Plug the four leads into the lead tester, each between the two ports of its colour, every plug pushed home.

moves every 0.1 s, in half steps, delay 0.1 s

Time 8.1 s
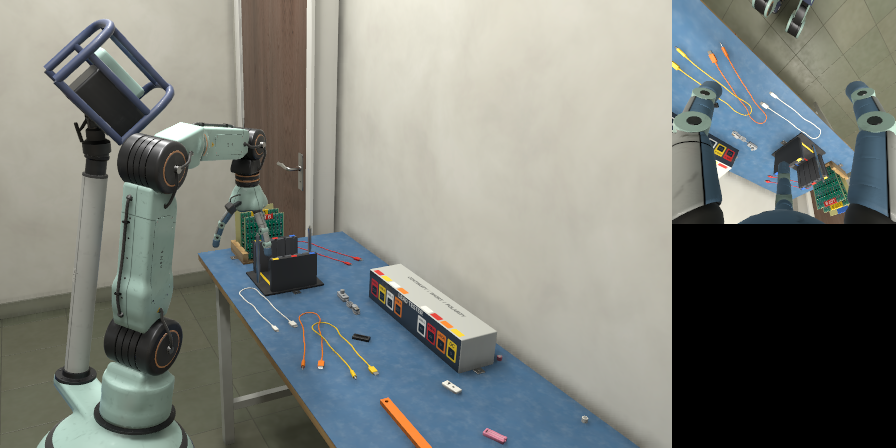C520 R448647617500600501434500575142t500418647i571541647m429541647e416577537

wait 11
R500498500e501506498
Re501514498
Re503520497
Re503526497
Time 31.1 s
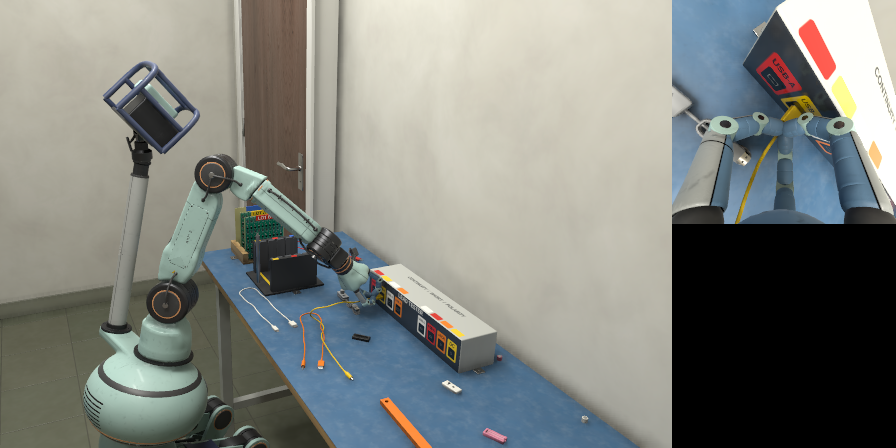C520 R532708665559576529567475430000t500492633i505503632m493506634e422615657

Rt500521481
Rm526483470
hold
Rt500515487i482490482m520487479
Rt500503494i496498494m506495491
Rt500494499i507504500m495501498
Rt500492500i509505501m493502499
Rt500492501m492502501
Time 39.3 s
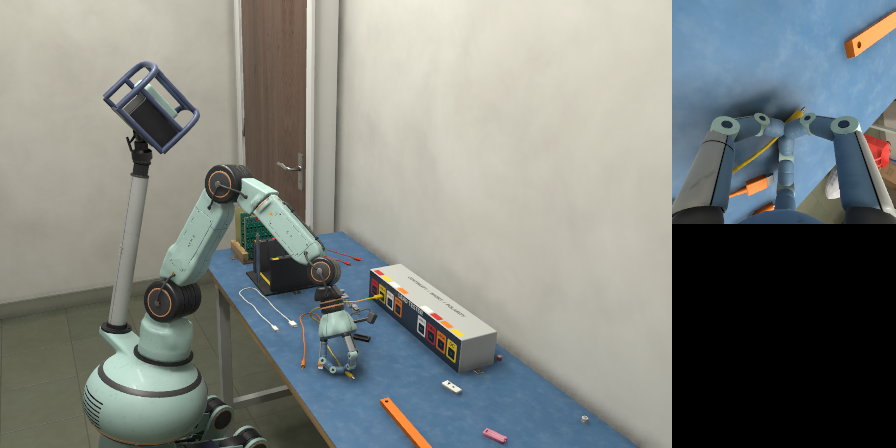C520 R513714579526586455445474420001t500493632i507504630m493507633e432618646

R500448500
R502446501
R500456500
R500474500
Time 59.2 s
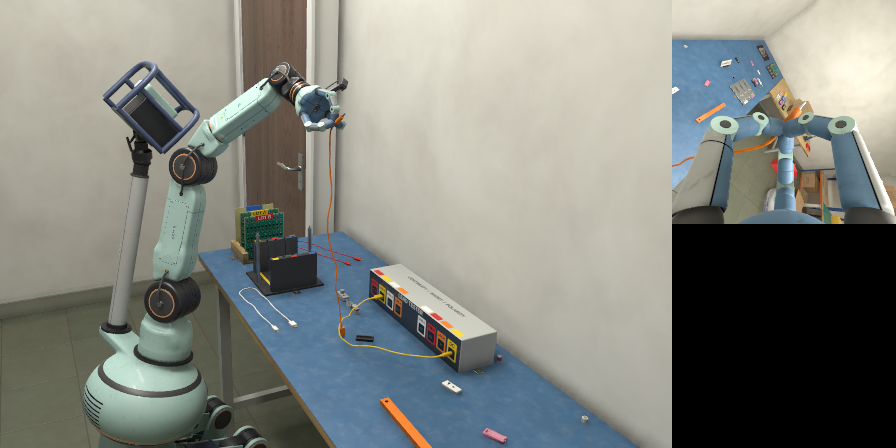C520 R502568601552525418433451444000t500492633i506503631m494506634e406611659

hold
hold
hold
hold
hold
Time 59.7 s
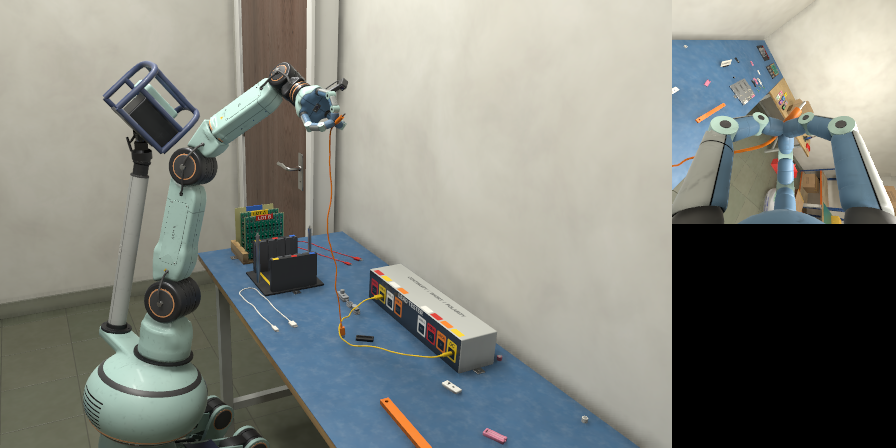C520 R502568601552525418433451444000t500492633i506503631m494506634e406611659

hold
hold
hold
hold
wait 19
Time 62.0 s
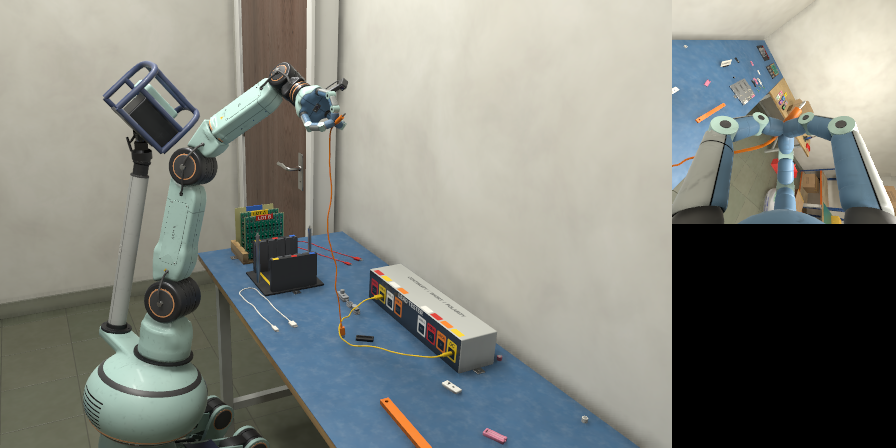C520 R502568601552525418433451444000t500492633i506503631m494506634e406611659

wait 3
R492488506495502496500
R484476512491506495500
R479470514491508495500
R481472515491510495500
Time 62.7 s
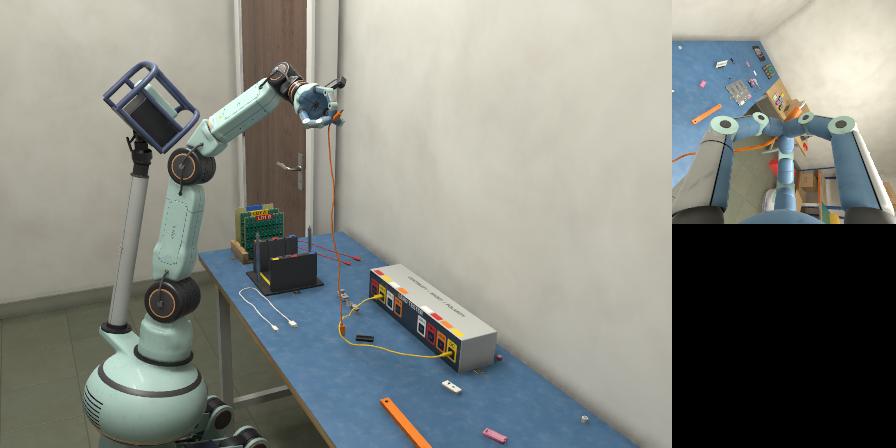C520 R500565603550520416431451447000t500492633i506503631m494506634e405611659

R479472514491510495500
R479472514490508497500
R479472513489508495500t500515488i483491485m520486480
R481472513489508495500t500512491i487493489m516488485
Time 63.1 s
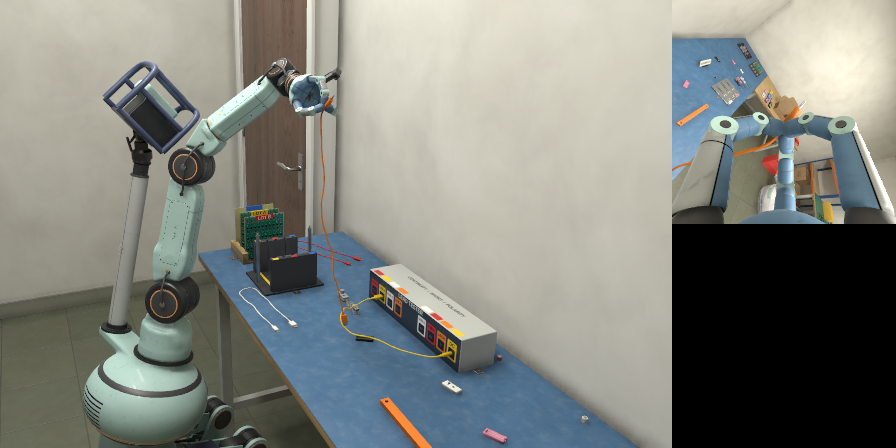C520 R495558606545512411426450456000t500492633i506503631m494506634e405611659

R481472513491508495500
R481472513491510495500
R481472513489510497500
R481472513489508497500
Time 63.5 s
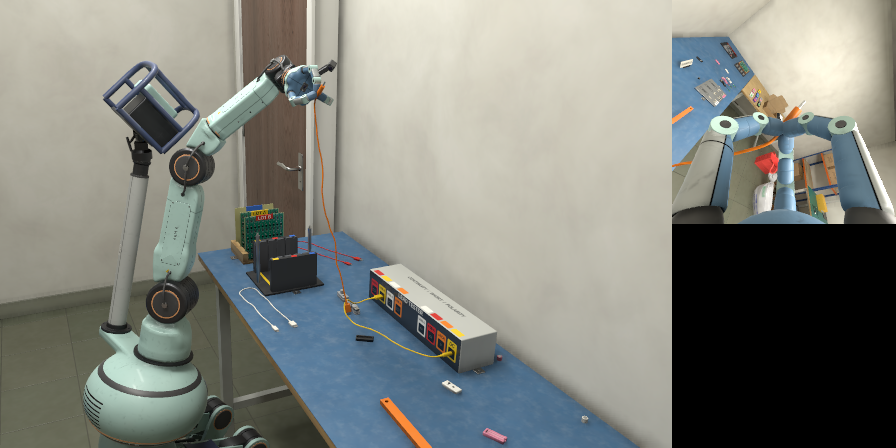C520 R491552609539504408421450465000t500492633i506503631m494506634e406611659

R481474515491508495500
R481474513491508495500
R489484507t500513490i486492488m517487483
R498494501498502499500t500515489i484491486m519486481
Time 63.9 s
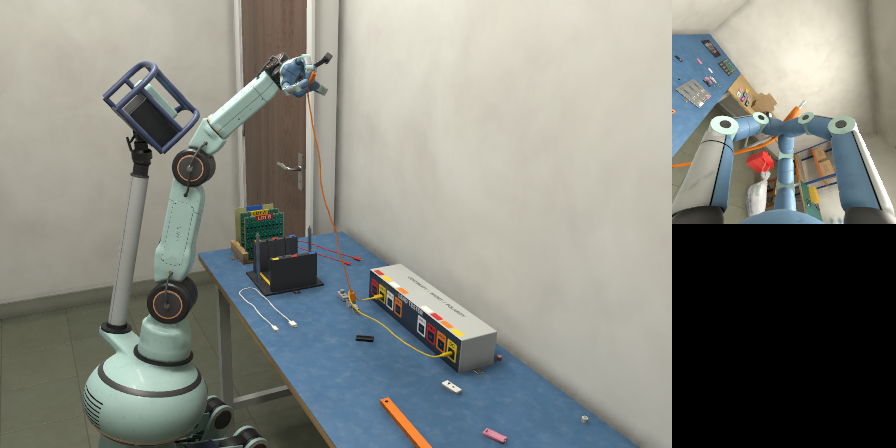C520 R487546612534497406418450472000t500492633i506503631m494506634e407611658

R500500500t500516487i482490483m520485478
Rt500517486i481490482m521485477
hold
hold
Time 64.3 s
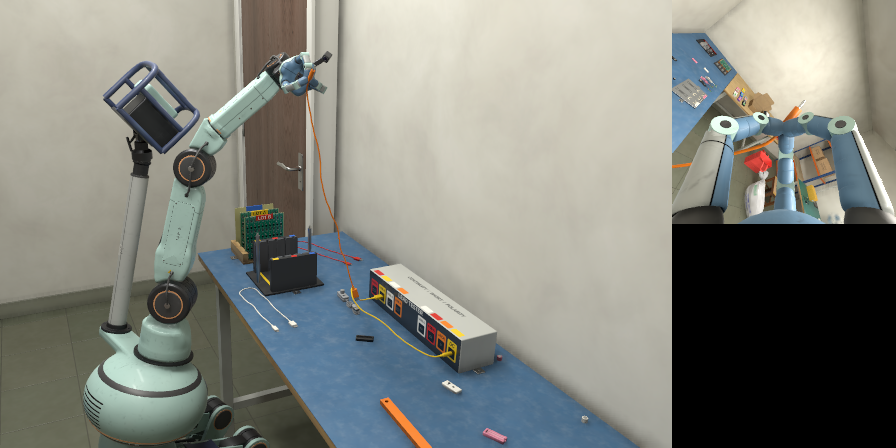C520 R486546612533496406418450473000t500492633i506503631m494506634e407611658

R501524496504506499500
R502556494510514501500
R502572492512518502500
R504574493514518502500
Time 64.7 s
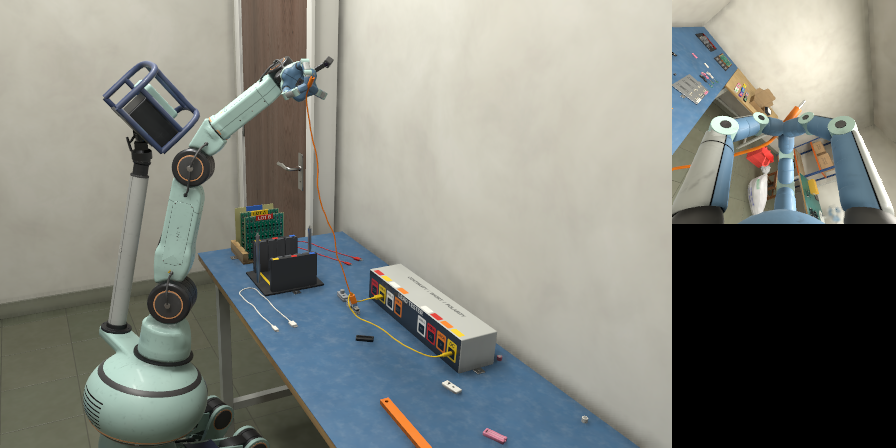C520 R486554611527501404416451476000t500492633i506503631m494506634e406611658

R502574492514518502500
R502576492514518502500
R502574492514518502500
R504572493514518502500
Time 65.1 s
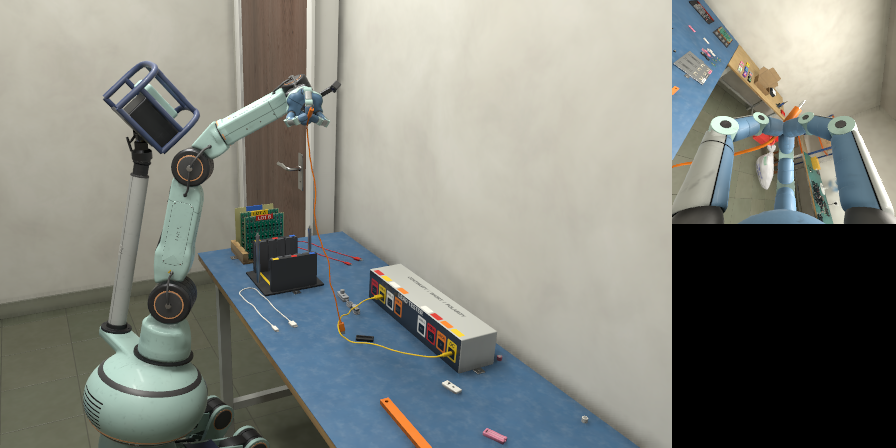C520 R487570609514510401414452483000t500492633i506503631m494506634e407611658

R504574493515518500500
R502572492515518500500
R502572492514518502500
R504572493514516502500
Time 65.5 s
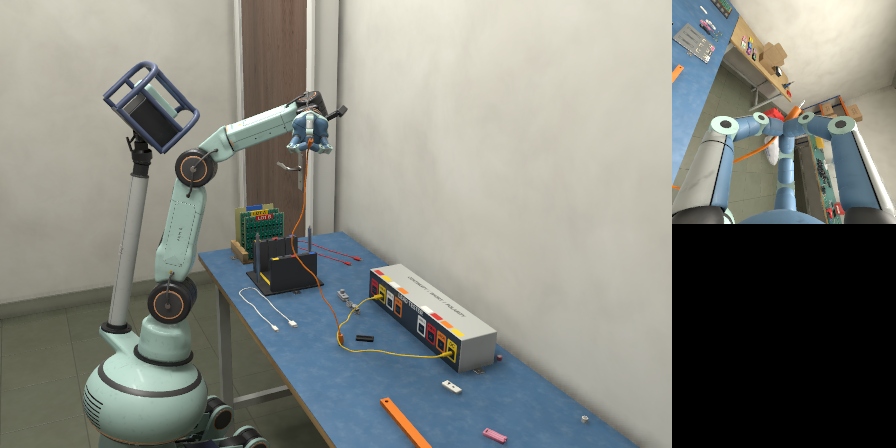C520 R487587607500520402413452490000t500492633i506503631m494507634e410612659

R502548494510512501500
R499518498
Rt500516487i482490483m520485478
Rt500513490i486493488m516487483
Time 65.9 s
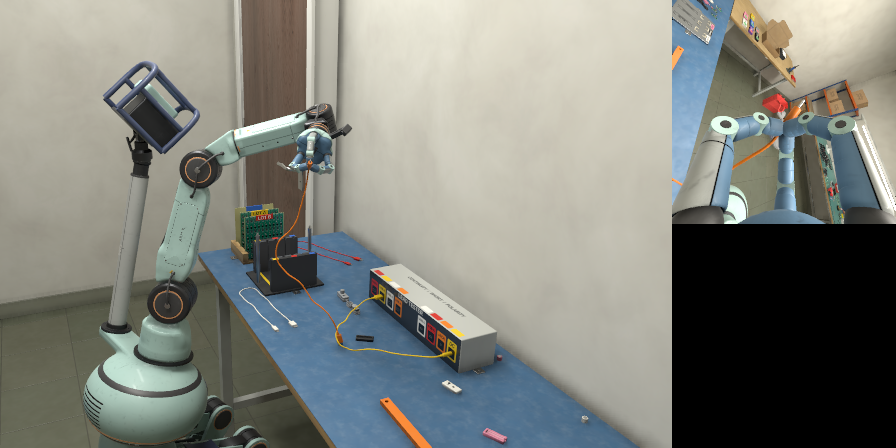C520 R487596606493525404413452493000t500492633i506503631m494507634e411612658

Rm516488484
R502514494
R501538484502502501500
R499554477502504501500
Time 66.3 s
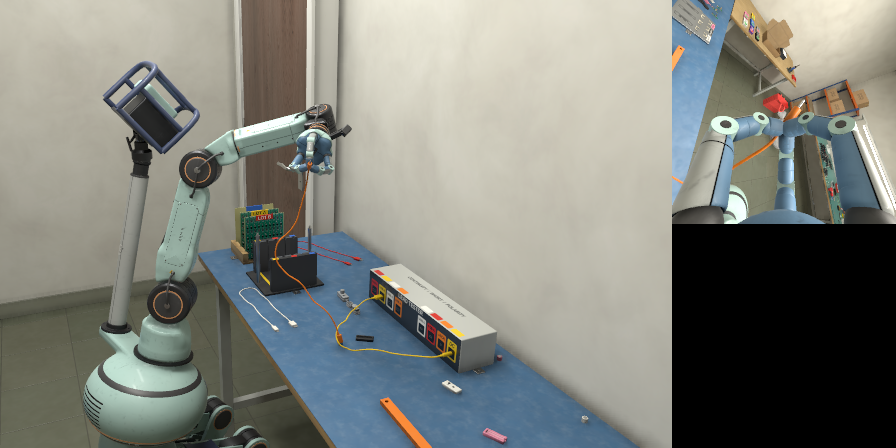C520 R487598605493526404413452493000t500492633i506503631m494507634e410612658

R499556477500504500500
R500558479500506500500t500514489i484492486m518486481
R501558477t500513490i486493488m516487484
R501558477500504500500
